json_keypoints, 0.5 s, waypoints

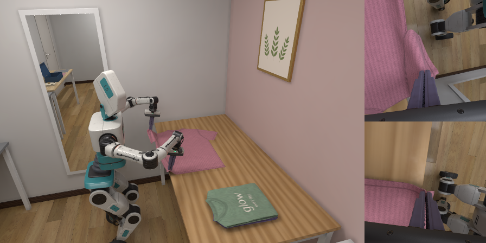R 435 -216 53, -25 0 -97, -97 0 25, 4. L 362 295 133, -19 0 -98, -98 0 19, 1. Base. Camera 237 -1546 1050, 20 88 -43, 97 -23 -3
{"right": {"points": [465.1, -216.6, 169.5, 446.9, -216.1, 50.3, 423.7, -216.2, 56.2]}, "left": {"points": [384.5, 294.7, 250.9, 351.2, 294.6, 135.1, 372.2, 294.6, 131.0]}, "base": [0.0, 0.0, 0.000]}

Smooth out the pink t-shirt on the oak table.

{"right": {"points": [496.1, -216.4, 163.4, 462.3, -215.9, 47.6, 439.1, -216.0, 57.1]}, "left": {"points": [457.6, 293.6, 275.8, 413.5, 293.8, 163.6, 434.3, 293.9, 157.6]}}
